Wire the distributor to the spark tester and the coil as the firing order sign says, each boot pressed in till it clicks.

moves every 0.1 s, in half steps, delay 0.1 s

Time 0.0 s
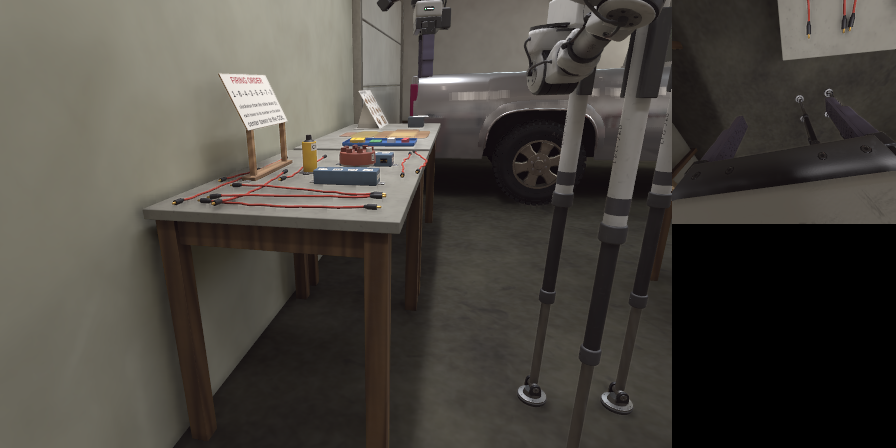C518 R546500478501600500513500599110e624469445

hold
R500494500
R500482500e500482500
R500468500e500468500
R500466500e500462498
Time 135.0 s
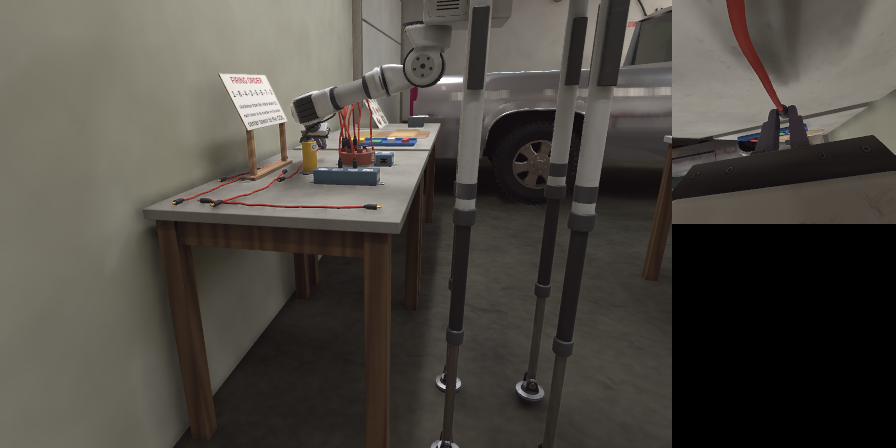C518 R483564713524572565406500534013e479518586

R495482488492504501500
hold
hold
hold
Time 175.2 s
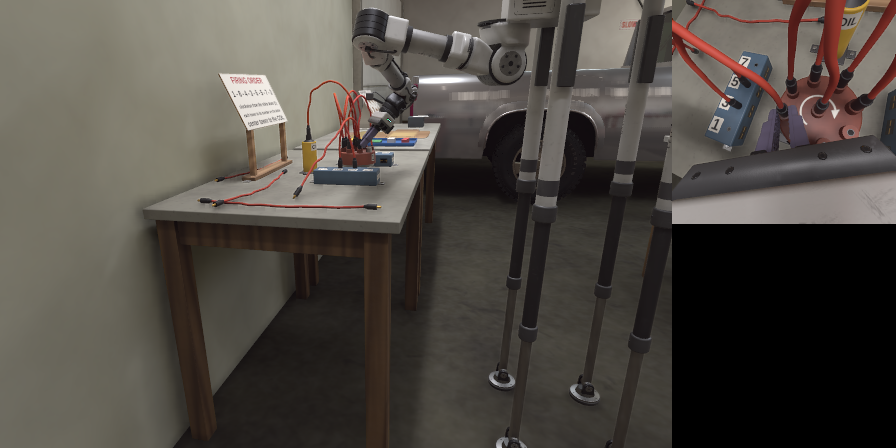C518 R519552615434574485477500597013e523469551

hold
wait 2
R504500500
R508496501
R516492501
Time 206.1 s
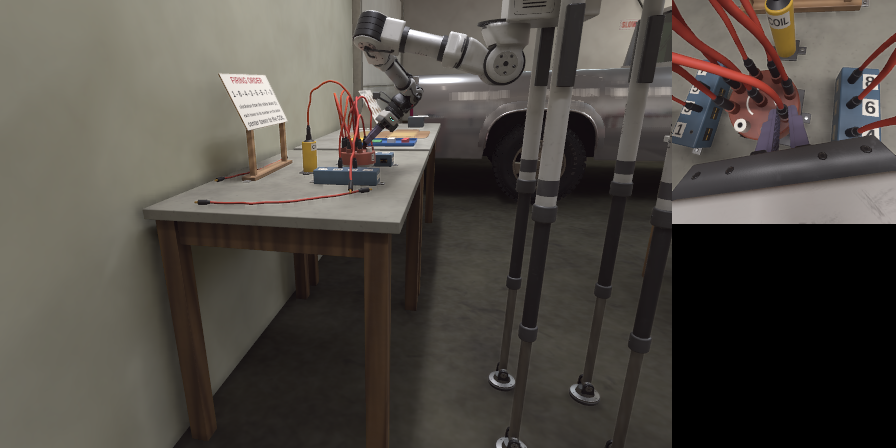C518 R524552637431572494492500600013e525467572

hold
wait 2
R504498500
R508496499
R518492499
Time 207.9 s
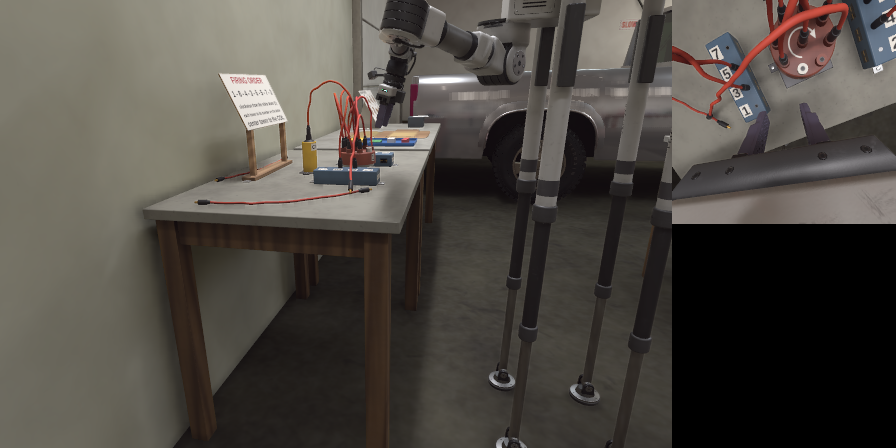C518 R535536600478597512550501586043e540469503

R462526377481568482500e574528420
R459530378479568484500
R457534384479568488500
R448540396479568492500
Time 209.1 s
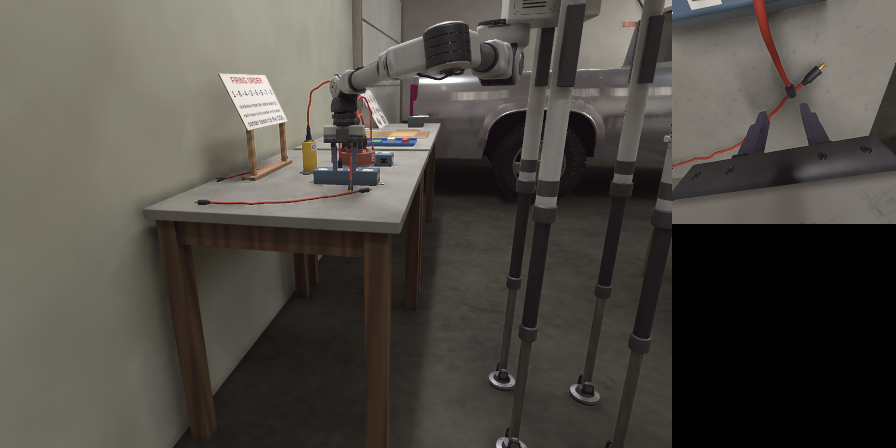C518 R504563550499600492598499480043e556486483

R496514504
R500506502500502502500
hold
R500500500
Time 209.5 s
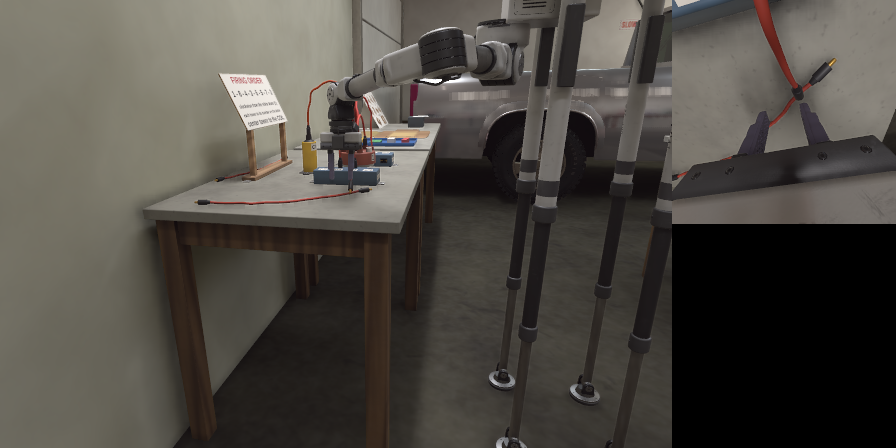C518 R502567550498600491597500475043e555488484

hold
hold
R506502500498500500484
R514506501496500500500
R526512500492500501500
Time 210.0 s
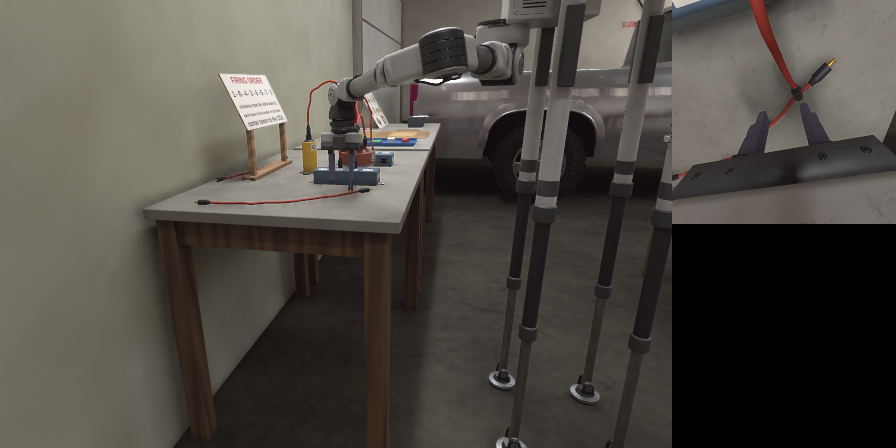C518 R502567550497600491597500475043e555488484

R530518500490500503500
R526524504492500501500
R515524509
R507520509498500500500
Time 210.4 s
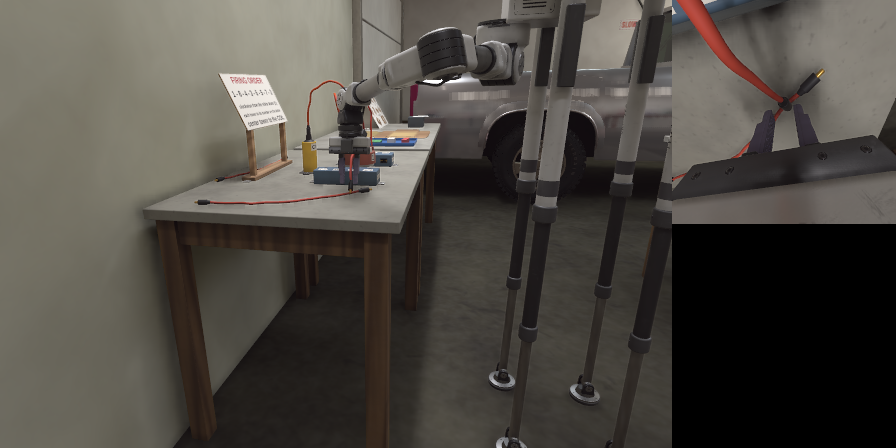C518 R508571551496599485597500475027e554489485

R504514506
hold
hold
hold
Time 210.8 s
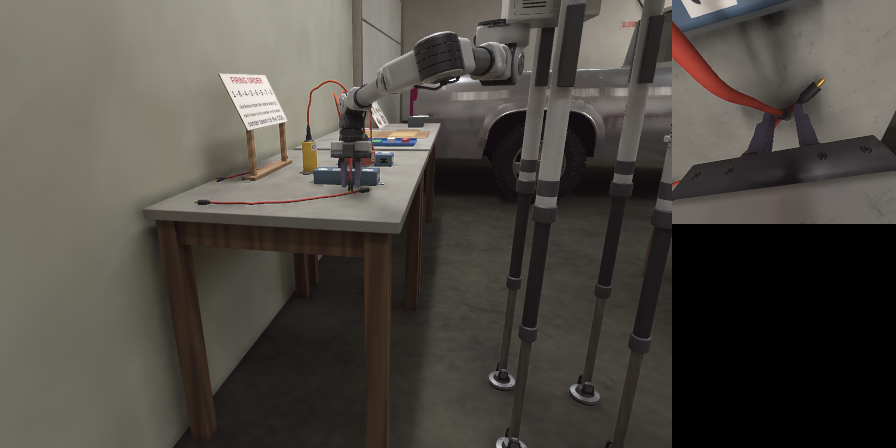C518 R508574552496599485597500475027e553490486

R500500500500500500472
hold
hold
hold
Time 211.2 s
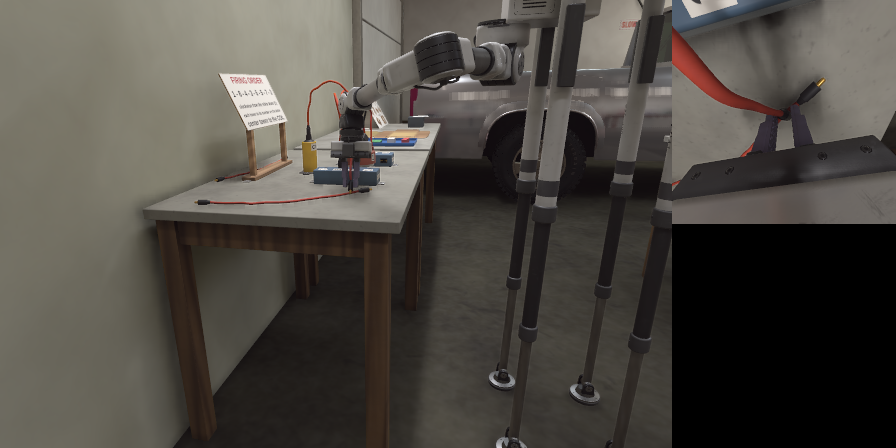C518 R508574552496599485597500475016e553490486

hold
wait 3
R500496500
R500490500e498490504
R498480504502502500500e502484498
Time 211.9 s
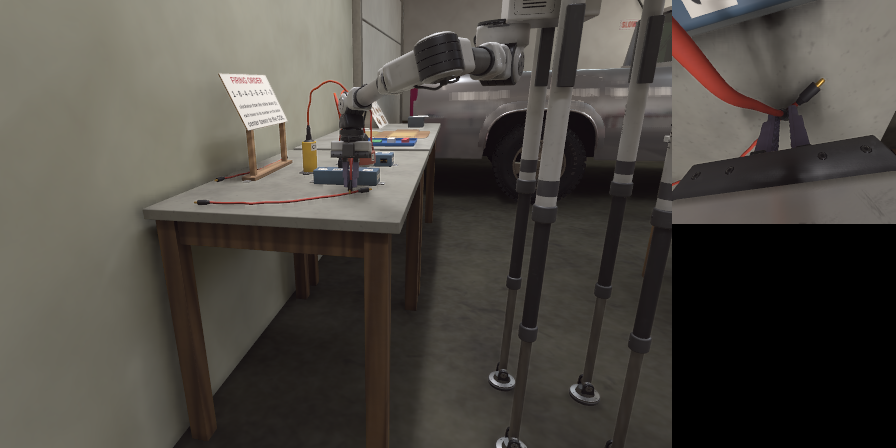C518 R508573552496599485597500475014e553490486

R493472511506504498500e502484498
R484460525514508495500
R475452538523514492500
R463450559535520487500
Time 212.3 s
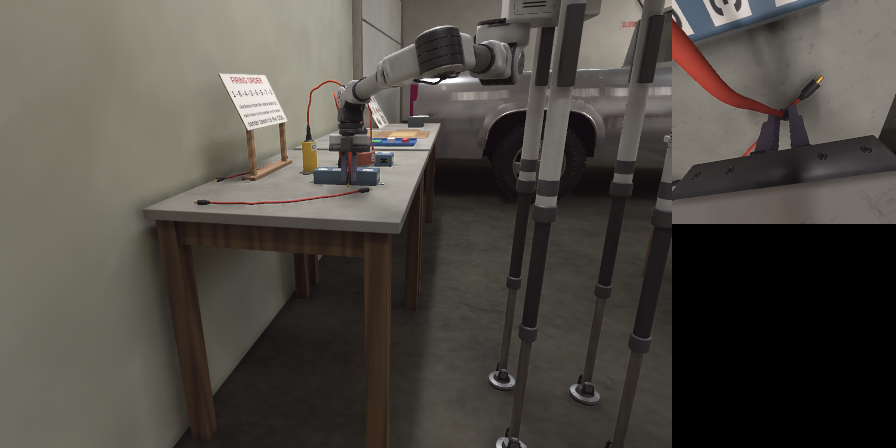C518 R507568554497599489596500472014e553488486

R456452577546524481500
R450458594552526478500
R450462602556526474500
R456470607554526472500e447566562
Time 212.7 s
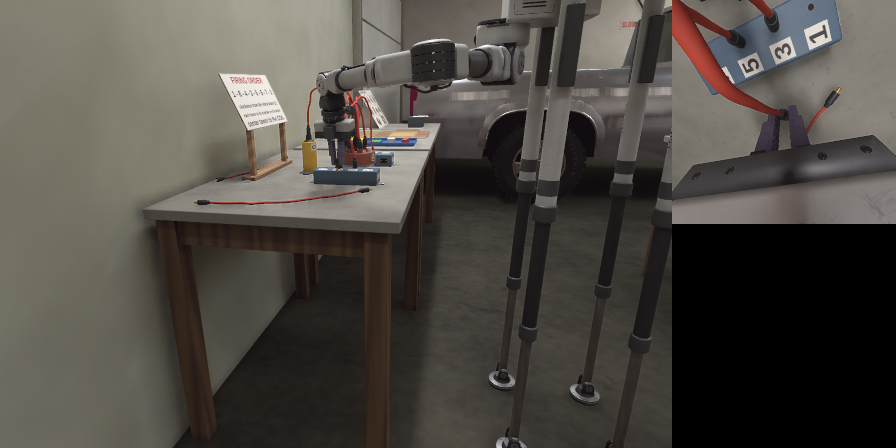C518 R498558569509598517590499457014e550494489

R462478601551524470500e446562572
R475492588542520473500e452552570
R484502571532516478500
R492510550521510486500
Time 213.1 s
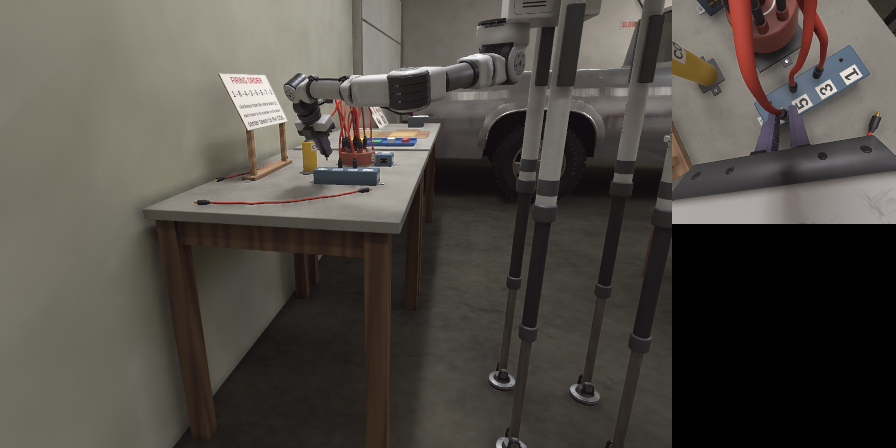C518 R490553589533582546582499442014e539507502

R498514530513506491500
R499512512
R500508504
R500504500
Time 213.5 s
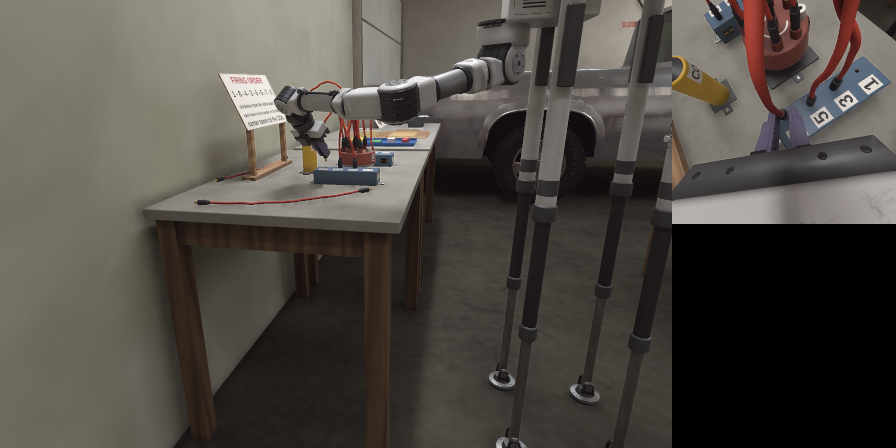C518 R489556596542574552578500438014e536512509

R500502500500500500500
hold
R500500500
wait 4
R500506502496500504500
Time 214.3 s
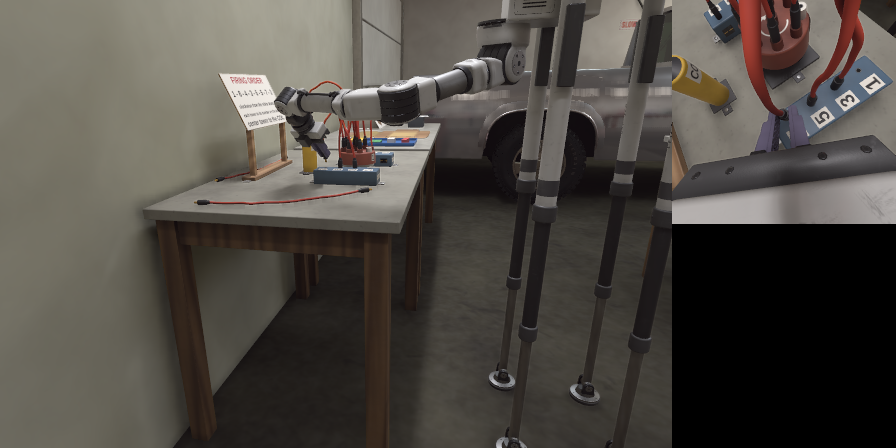C518 R489556596542574552578500438014e536513509

R500514504491500507500
R500518504489500507500
R500518502492500505500
R500516500
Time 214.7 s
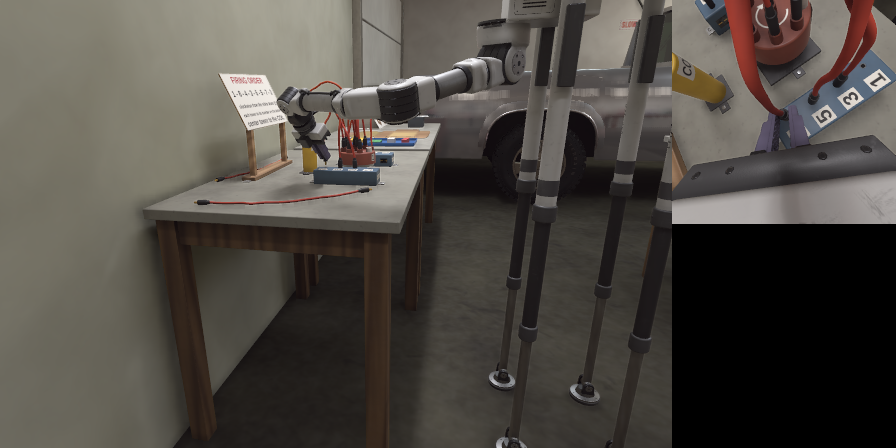C518 R489558597539578549578500438014e535512510

R500514500498500502500
R500516500e500500500
R500518500
R500516500
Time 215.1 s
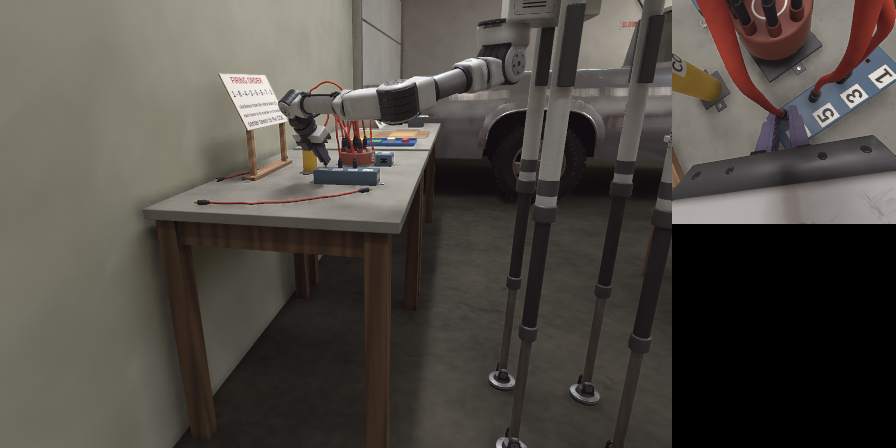C518 R489561597538580547578500438014e535512510

hold
R500512500
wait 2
R500520500498500502500
R502530502
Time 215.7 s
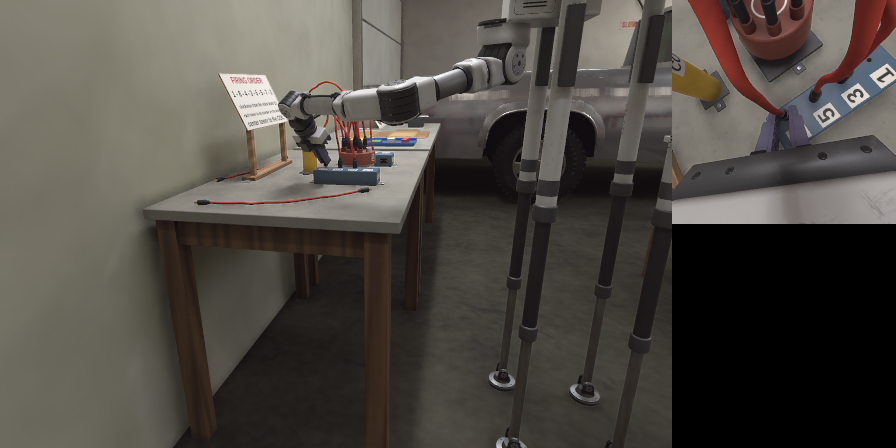C518 R489562597538579548578500438014e535512510

R502536502496500502500
R502538502
R502538502494500502500
R500530502
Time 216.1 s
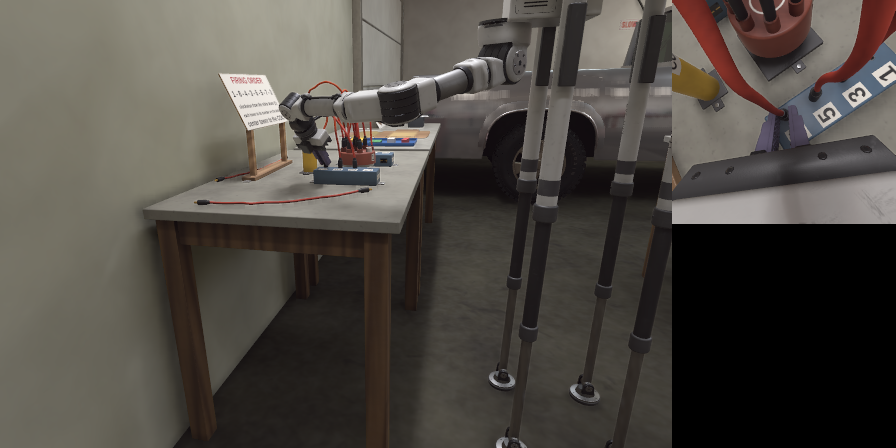C518 R490563597537580548578500438014e535513510

R500518502498500502500
R498506500498500500500
R498502500
R498498500500500500500
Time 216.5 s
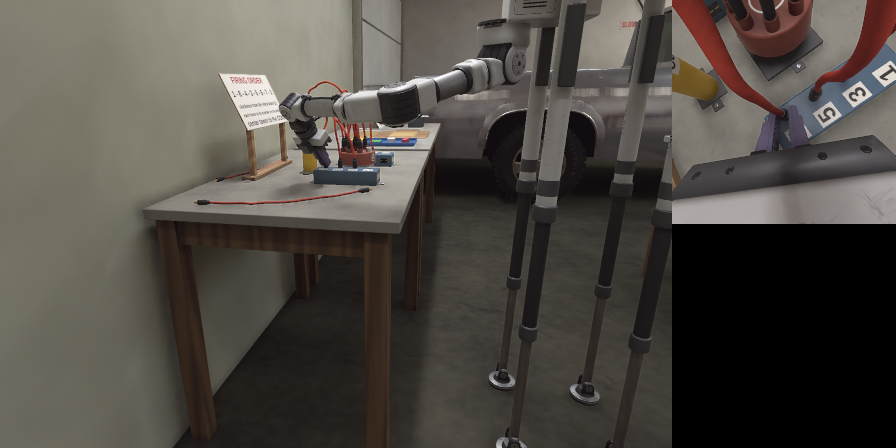C518 R490563597538580547578500438014e536514510

hold
hold
R498498500500500500510
hold
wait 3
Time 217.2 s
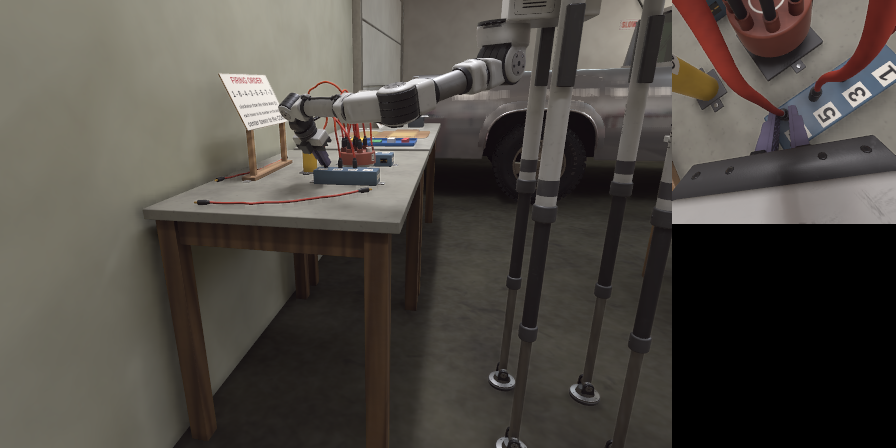C518 R489563597538580547578500438020e535514510

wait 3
R498498498
R496496494e500490496
R491492487500498500500
R488490477498496500520
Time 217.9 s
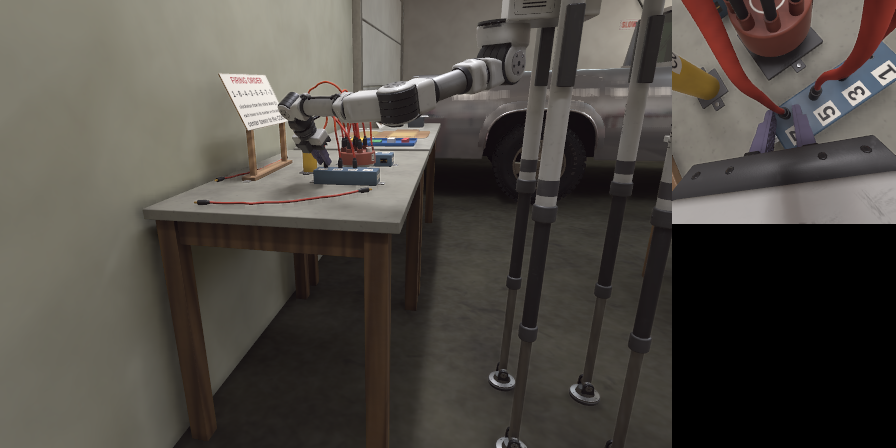C518 R489563596538580547578500438024e535513510

R487488465496490504500
R492486451492484505500
R505488440487474509500e539476437
R517490431481462513500e552466422
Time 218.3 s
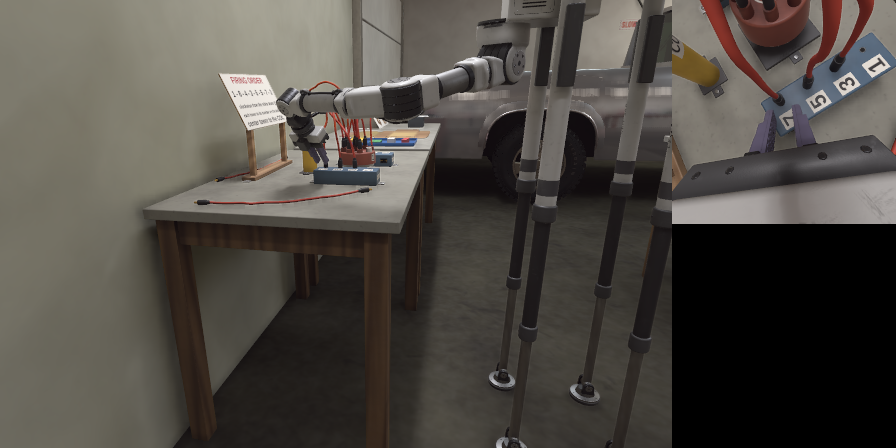C518 R487560590533582547582500443027e538511505

R530496426473450512500e565456415
R536498429469444512500
R539502439465440509500
R536504449465438505500
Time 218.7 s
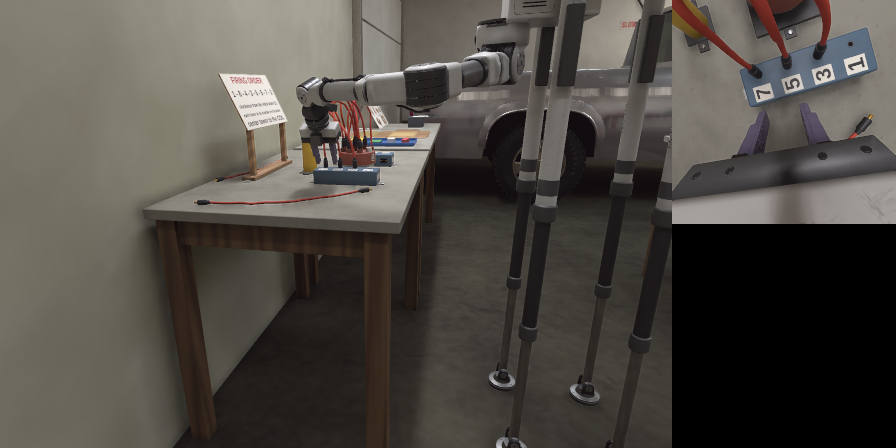C518 R492559576512591540596500472044e550502490

R533506460466438501500e515436483
R529506468466438497500e498436500
R528506474466436493500e483440517
R528506478467436489500e476454522
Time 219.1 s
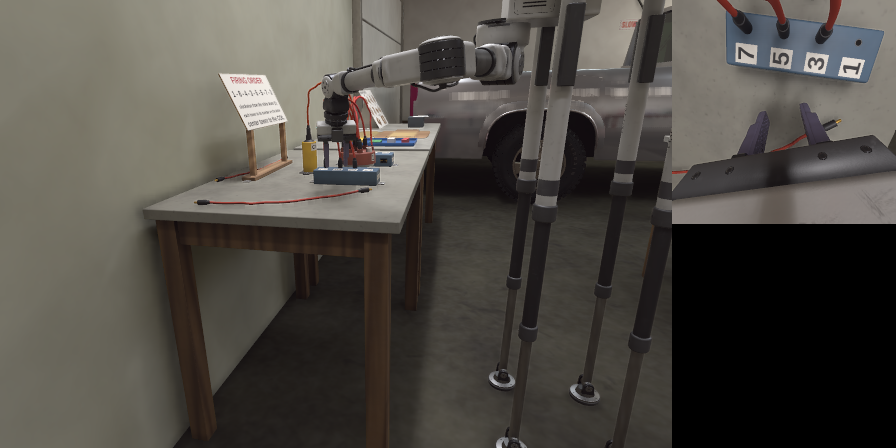C518 R499560567497598518599500514044e554490485

R528506478469436486500e472466528
R526502478469436484500e467470534
R528506478471436480500e469480532
R528506480474438478500e472490530
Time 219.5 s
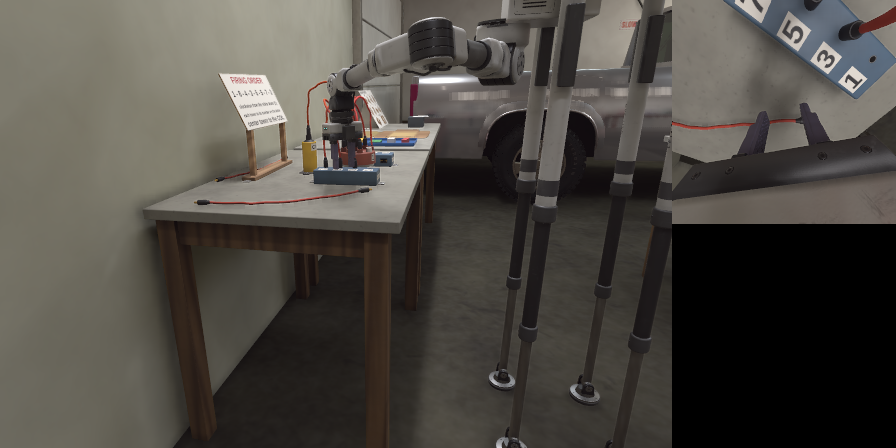C518 R505561562503600495583500556044e549482490

R528506480478438474500e476498526
R526506480480436472500e482502519
R528506480484436471500
R525504482486438469500
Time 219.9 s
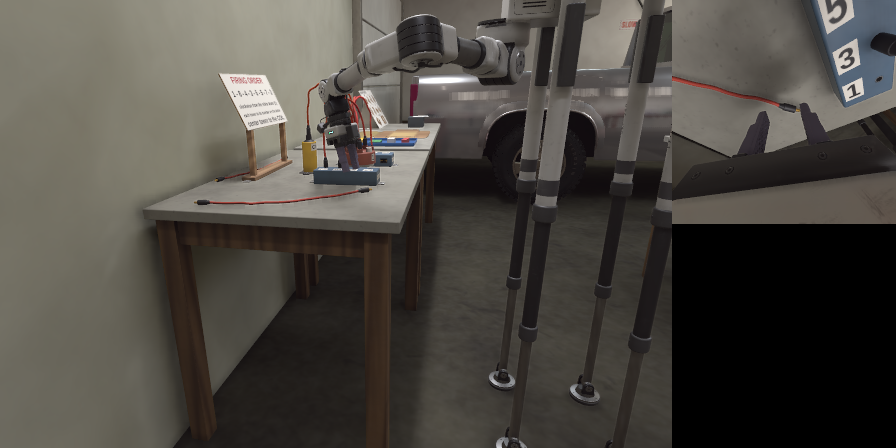C518 R510563558525596485551500586044e544481495

R525502486491438467500
R525502490495436467500e507526489
R523502492499438468500e516522481
R521504494502440470500
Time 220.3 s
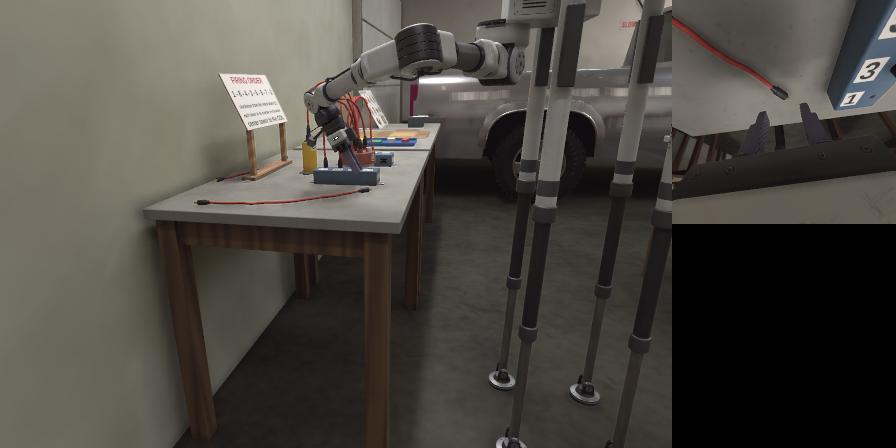C518 R515563555550586495509500600044e544486494

R516510495504448474500
R512510497504456480500
R508516497503470486500
R506518498503480490500
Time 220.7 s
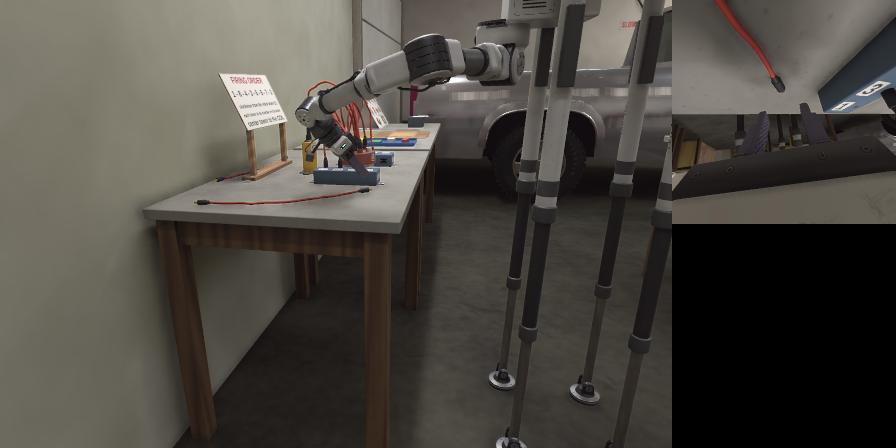C518 R519564554563576518472500596044e549492490

R502516500502490494500
R500510500
R500504498
hold
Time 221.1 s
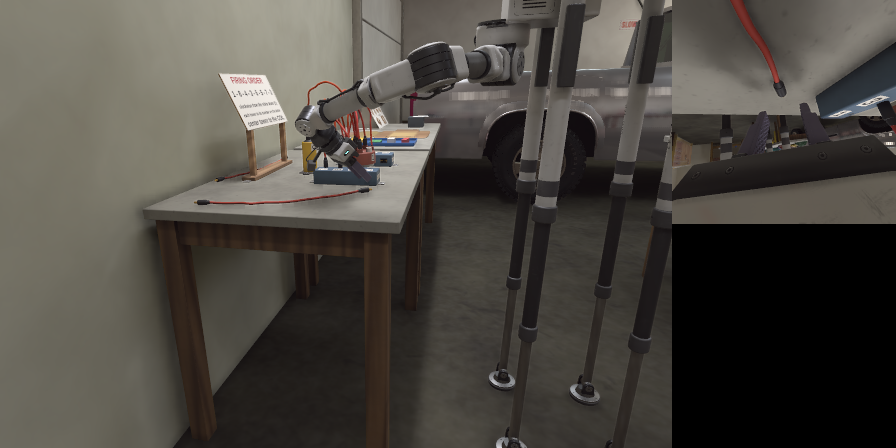C518 R519567554564572525463501593044e550495488

hold
hold
R500506502502500496484
R500514502505500492500
R500524502507500489500e491524511
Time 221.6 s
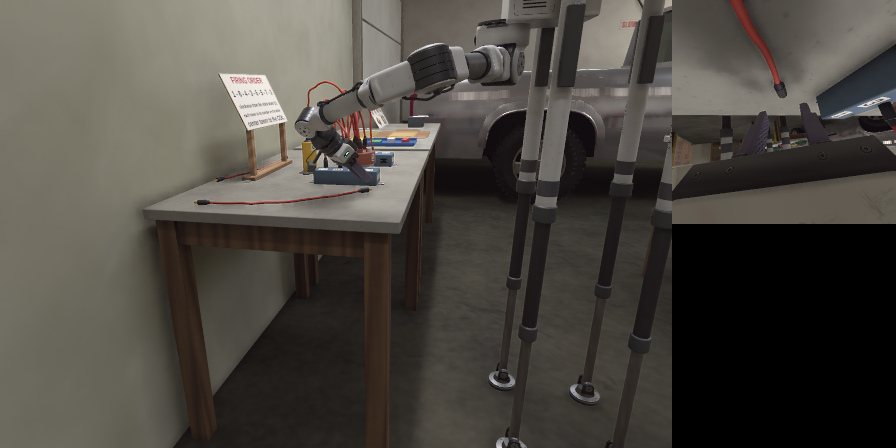C518 R520568554566571526463500593044e550496488

R500530502505500486500e489528515
R500530502503500490500e487524515
R500530502
R498520500
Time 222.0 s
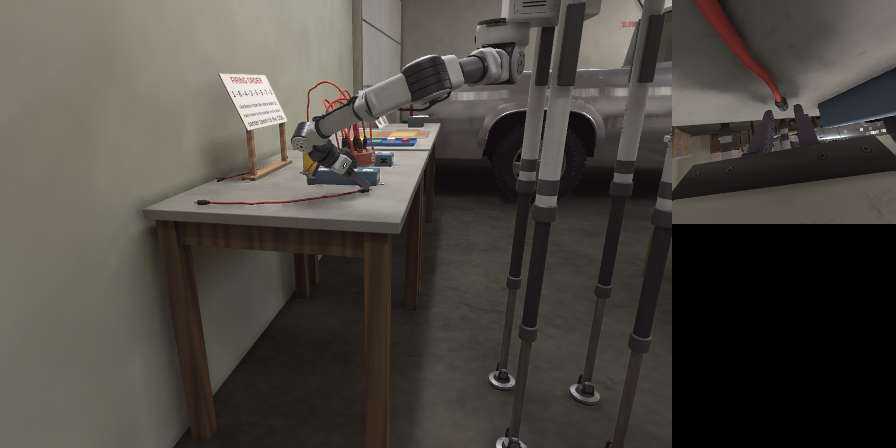C518 R519574554571565528463500593028e548501491

R500512500
hold
hold
R500500500500500500472
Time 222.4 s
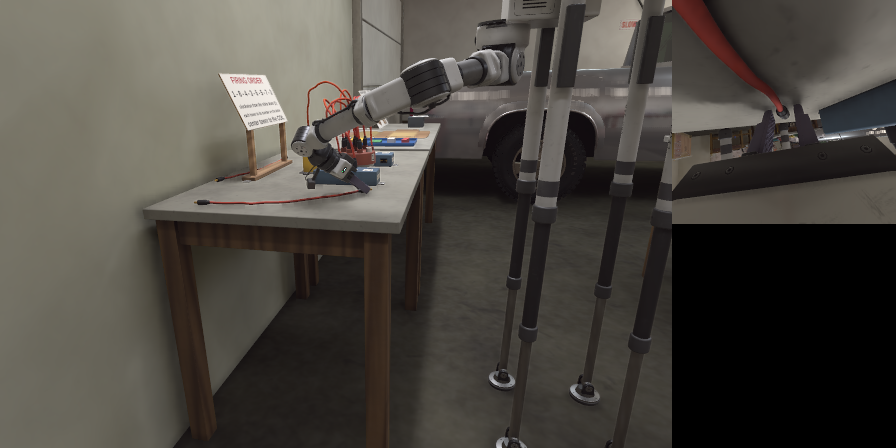C518 R519576554570565528463500593028e547503492

hold
hold
hold
hold
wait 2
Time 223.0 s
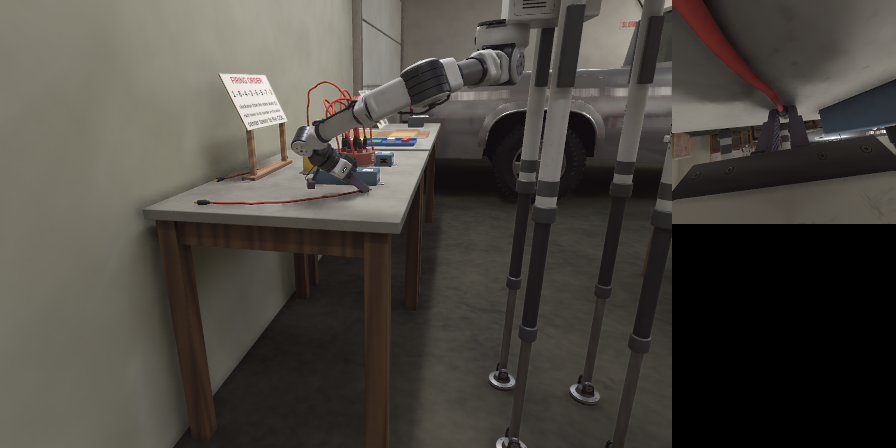C518 R519576554570565528463500593013e547503492

hold
R500496500
R500490500
R504480500500498504500
R512468503497496508500
R523454508493494517500
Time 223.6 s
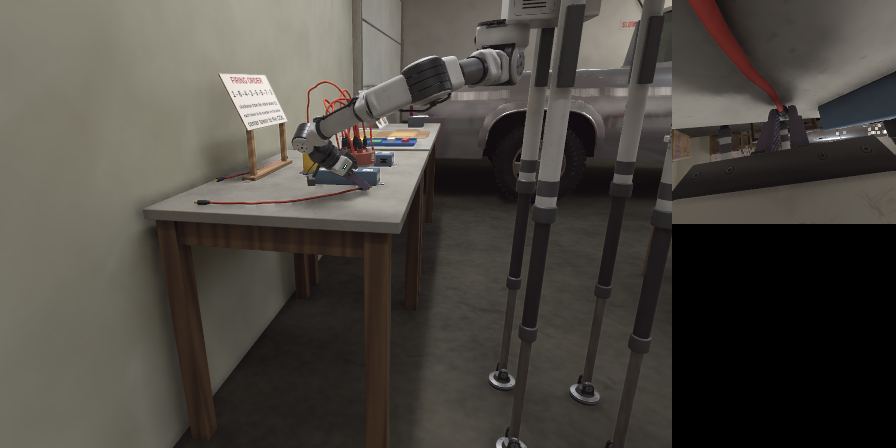C518 R520573554569566529462500593013e548502491

R537446515488492525500e541430457
R552442528483490537500e554410456
R561440541480490545500e553400466
R565444561478494548500e535398487
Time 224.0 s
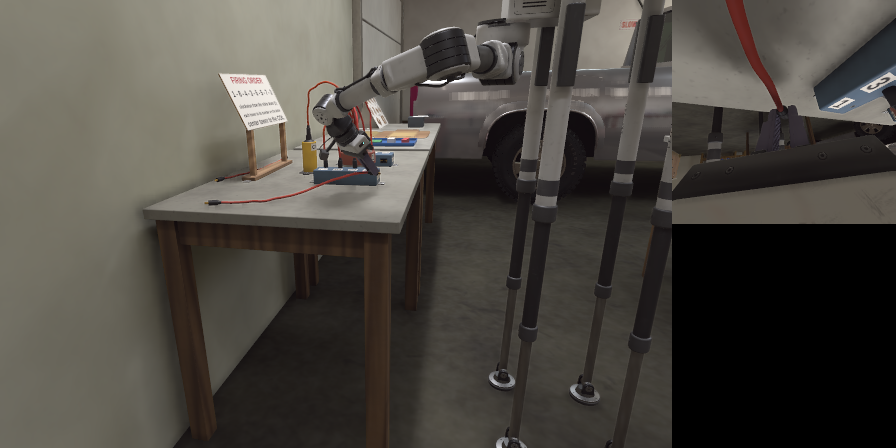C518 R528563558552582525457500590013e556489483

R564446579478500548500e505396518
R555448595476504548500e470398552
R544446602476504548500e442432570
R526444606476504552500e415470592
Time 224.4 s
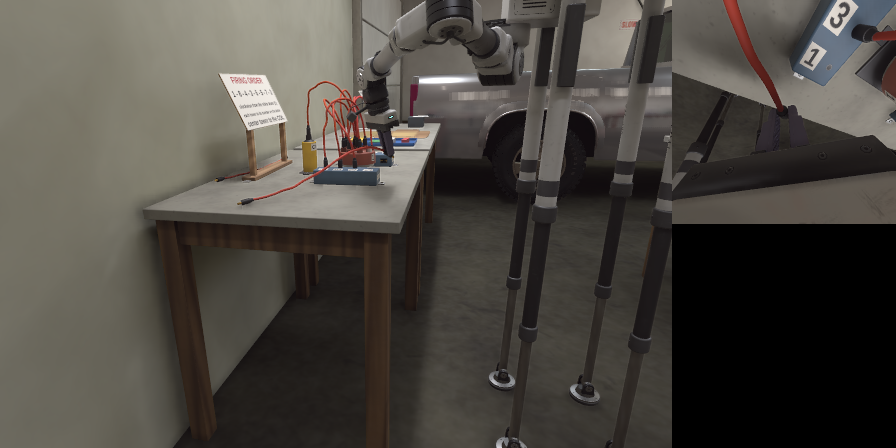C518 R540552574521597510457500590013e558468486

R508444609476502556500e394492618
R487452609475502560500e386500656
R471460608473504562500e393502686
R458476607475508562500e420486698
